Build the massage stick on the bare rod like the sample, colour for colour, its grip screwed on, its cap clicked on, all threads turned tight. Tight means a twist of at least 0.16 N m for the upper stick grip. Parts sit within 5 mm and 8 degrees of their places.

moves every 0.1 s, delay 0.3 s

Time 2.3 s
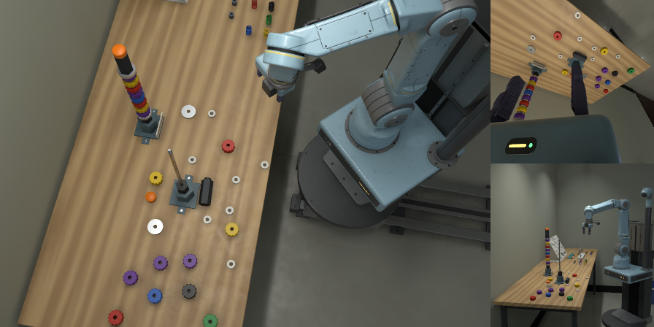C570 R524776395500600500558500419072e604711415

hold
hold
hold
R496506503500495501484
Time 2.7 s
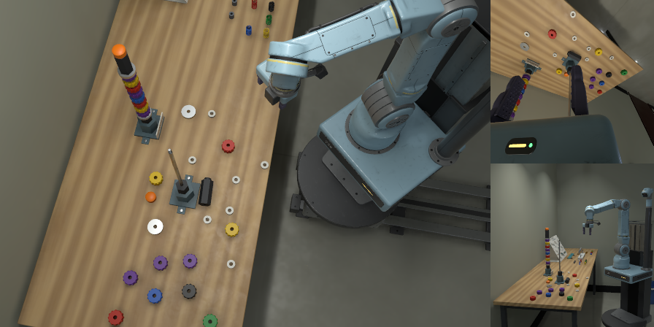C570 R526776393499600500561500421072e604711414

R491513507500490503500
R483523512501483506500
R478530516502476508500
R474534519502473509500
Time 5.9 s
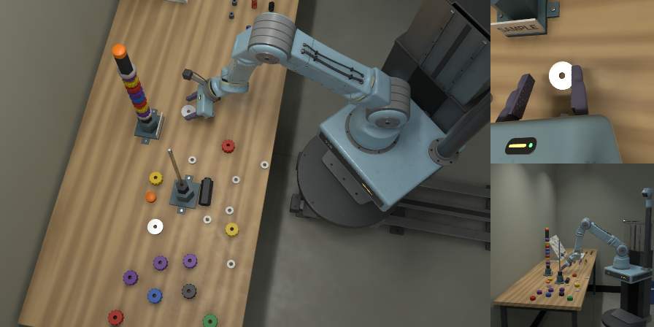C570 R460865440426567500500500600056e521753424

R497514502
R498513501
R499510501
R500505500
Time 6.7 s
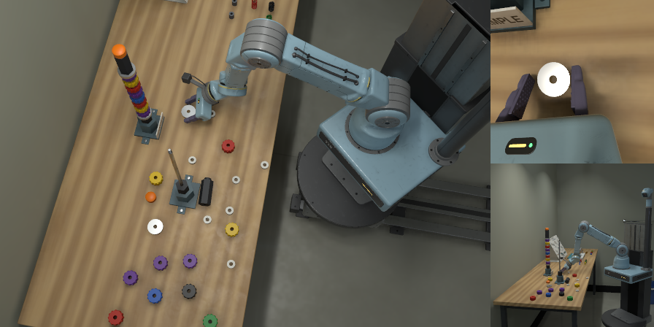C570 R459872441426567500500500600056e516760424

hold
hold
hold
hold
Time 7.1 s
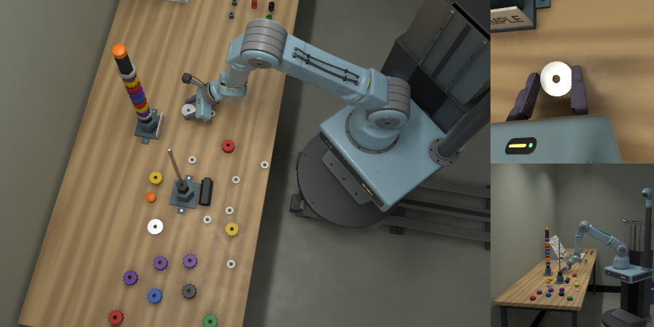C570 R459872441426567500500500600045e516760424

R500498500
R500492500
R501483498
R505470491
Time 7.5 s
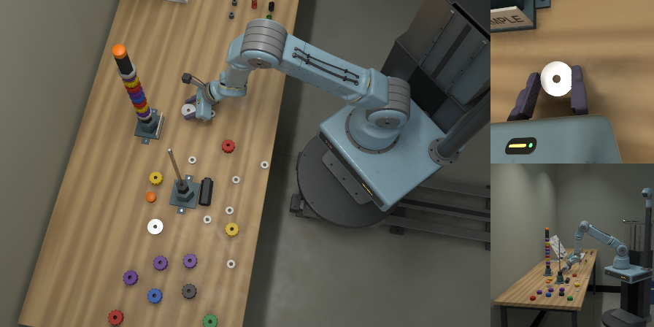C570 R459872441426567500500500600044e517760424

R508460484e525464488
R510455478500499500500e530461485
R510454475e533461482
R511455473501499499500e536463481
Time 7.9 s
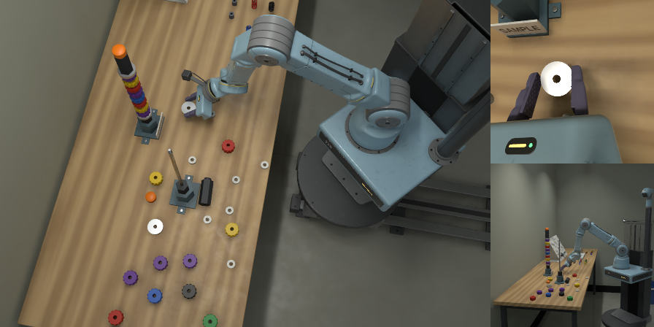C570 R461860437425567500500500600044e523750421

R511455472
R510456471500499500500
R509456471
R509457471500499500500e540475482
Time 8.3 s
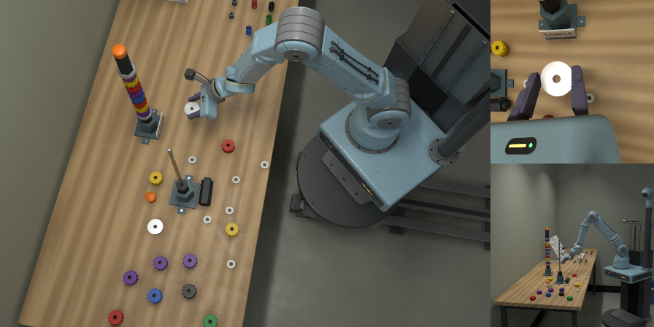C570 R465841426426567499499500600044e539733413

R509456469500498500500e541477484
R508457469e540480486
R506458470500499500500e539484488
R506458468500499500500e537487489
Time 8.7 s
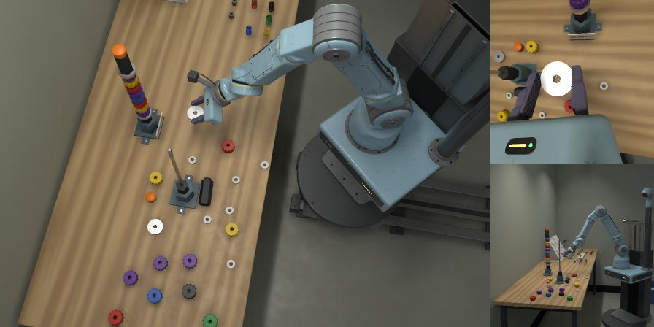C570 R470821413426567498497500600044e557722406

R505457467500499500500e535489492
R503459467500499500500
R501460466500499500500
R499460464500499500500
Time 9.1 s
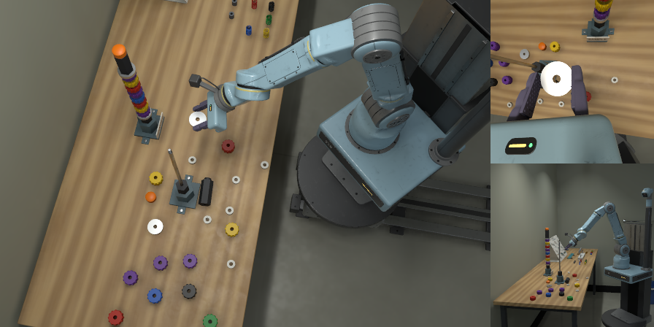C570 R472803399426567496495500600044e573716402

R496461464500499500500e513497498
R491465464
R487470466
R487480472500499500500
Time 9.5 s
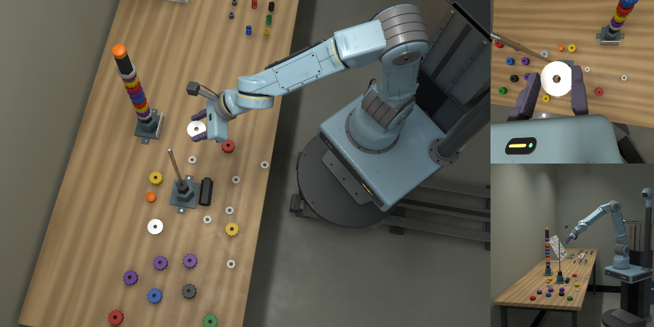C570 R472786384426567495493500600044e582714400

R488488483
R493495493
hold
hold
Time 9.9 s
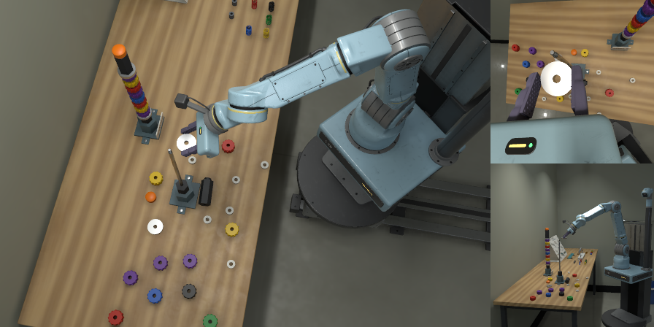C570 R467776372426567495493500600044e580715397

hold
hold
R492502500
R484504499
R479508498
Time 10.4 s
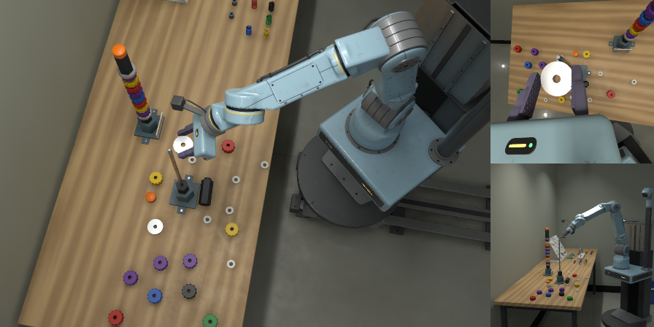C570 R467776372426567495493500600044e579715396

R480509498
R487510498
R496511499
R501512500
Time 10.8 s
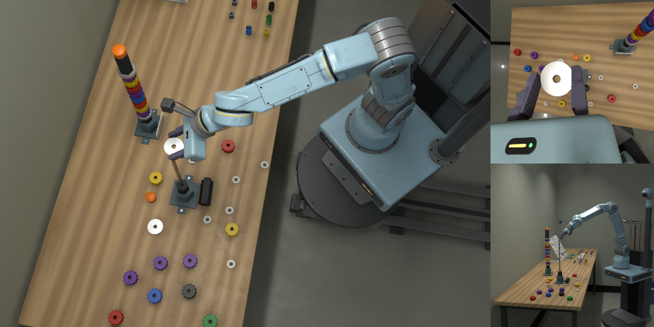C570 R459779371426567495493500600044e572717393

R500515500
R500523500
R500532501
R500543500
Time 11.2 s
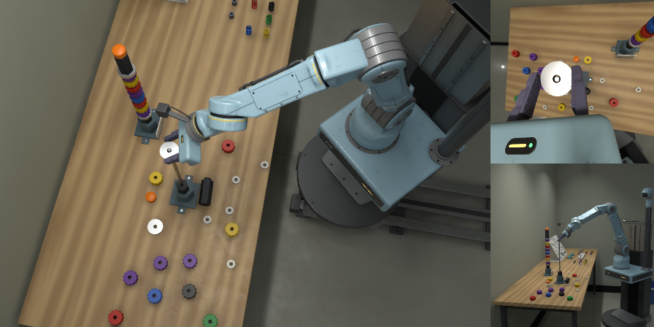C570 R458784371426567495493500600044e569719391

R500550500
R500554500
R500554500
R500553500
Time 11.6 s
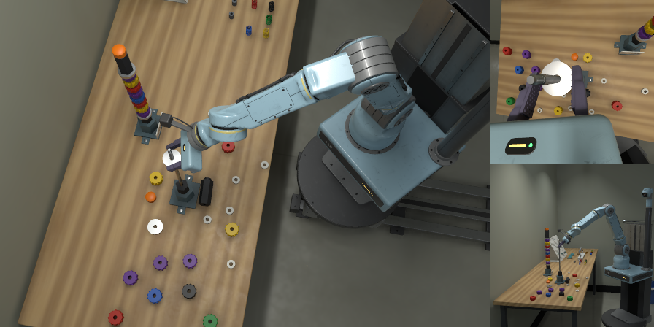C570 R458802371426567495493500600044e564723384

R500553501e475526475
R500554501e474528477
R500551501
R501543500
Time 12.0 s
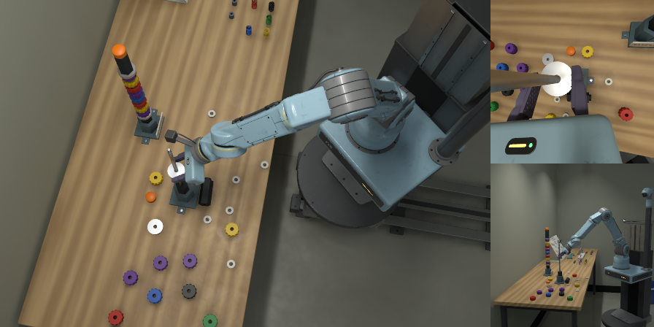C570 R458825371426567494492500600044e554733372

R501534500
R500523501
R500514500
R500506500
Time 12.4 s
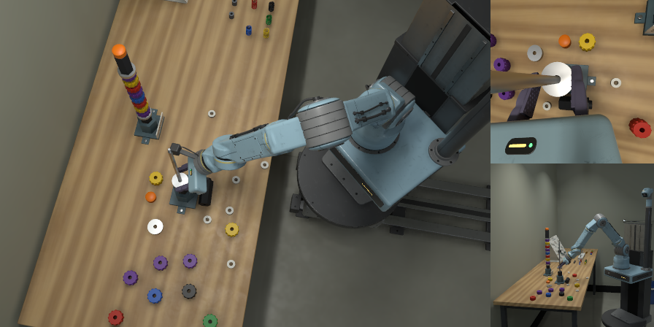C570 R458844371426567495492500600044e545745363

hold
hold
R500501502500500500510
R501500503
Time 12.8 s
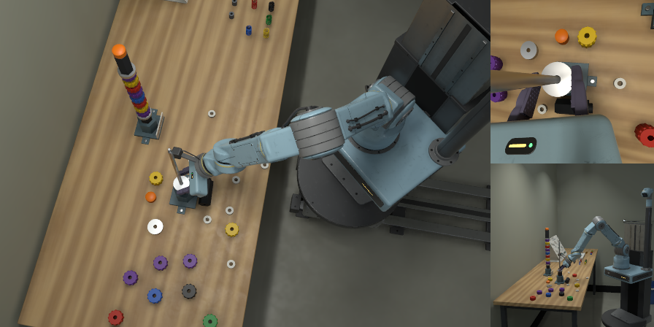C570 R458848371426567494492500600044e543748362

R508498504
R517495501
R530494494500496500500
R537496484500492500500e520485499
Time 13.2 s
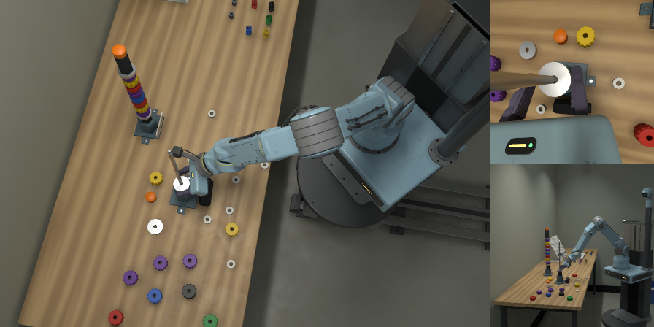C570 R459847372426567494492500600054e544747362

R529503468500488500500
R513511453500486500500
R498516447500486500500
R491517447500486500500
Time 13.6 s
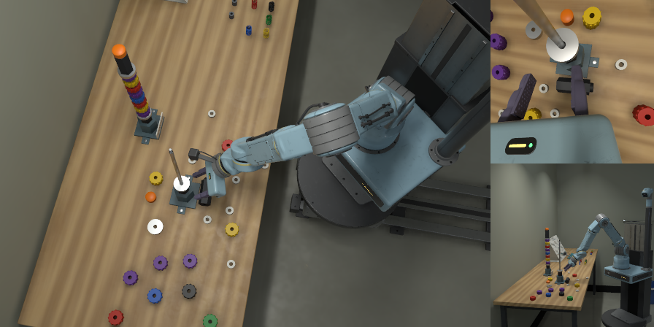C570 R472846365427567486482500598054e551742361

R485516447500485500500
R483516448500485500500
R482515451500486500500
R483515455500487500500
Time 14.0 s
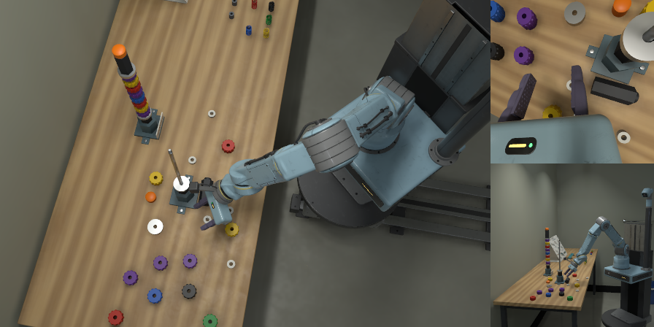C570 R470853342431567471461500592054e549750354

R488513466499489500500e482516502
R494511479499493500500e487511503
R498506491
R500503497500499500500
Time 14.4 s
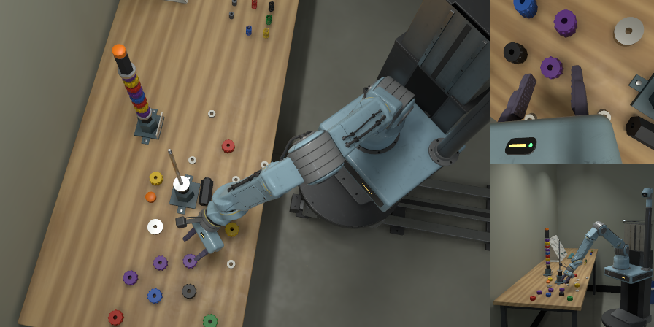C570 R463860323438567459444500583054e542759352

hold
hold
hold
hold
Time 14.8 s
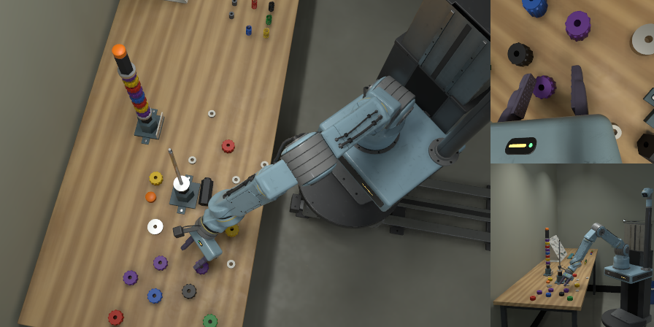C570 R463862321439567457442500582054e540760352

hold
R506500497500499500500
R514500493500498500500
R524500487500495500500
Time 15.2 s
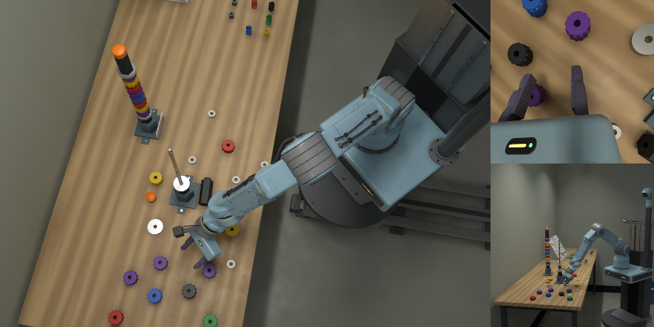C570 R463862321439567457442500582054e540760352

R530500483500494500500
R526500485500495500500
R518500490
R508500496500499500500
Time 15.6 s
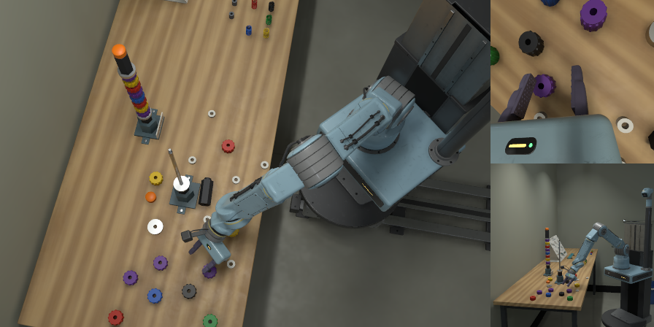C570 R472862316442567453437500578054e545758349

hold
hold
R497506497
R494511494
